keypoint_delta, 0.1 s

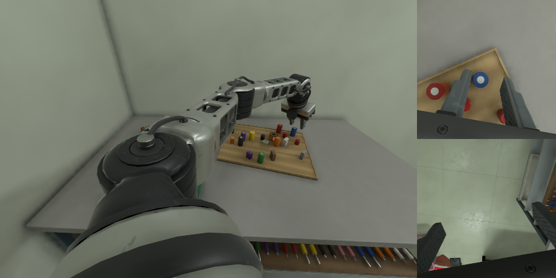R 358 31 -179, 0 100 0, -31 0 95, 110. L 384 331 623, 39 88 29, 59 0 -81, 37. Base. Head 72 33. Camera 405, 0 55 84, 100 0 0

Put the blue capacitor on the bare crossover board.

R500500500 L500501501500499499500499499 B500500500
